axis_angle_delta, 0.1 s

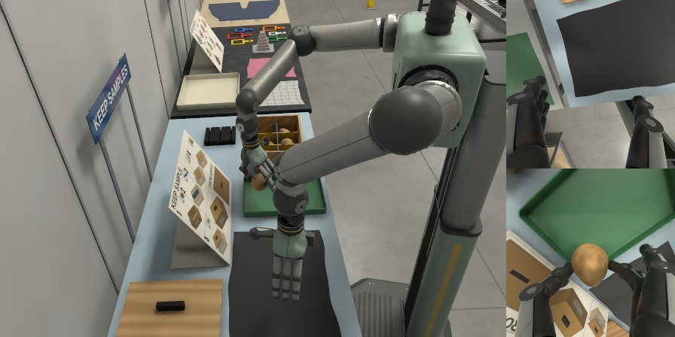R 541 -23 115, -12 4 -99, -94 31 12, 48, tips 0 -34 144, 23 79 144, 0 32 146, -23 78 145. L 348 440 229, 0 0 -100, 0 -100 0, 126, tips 0 76 145, 23 -74 147, 0 -74 147, -23 -74 147. Base. Camera 241 1103 1052, 22 -77 -60, -97 -23 -5

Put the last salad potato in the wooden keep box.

right position: 0.4 -4.4 2.3; rotation: 0.11 0.40 -0.91 1.3; gripper: 3.3; thumb: 0.0 3.3 -1.2; index: 0.0 -0.1 0.1; middle: 0.0 -4.5 -2.1; ring: 0.0 0.1 -0.1
left position: 0.0 0.0 0.0; rotation: 0.83 -0.55 0.00 0.1
base: 0.0 0.0 0.0
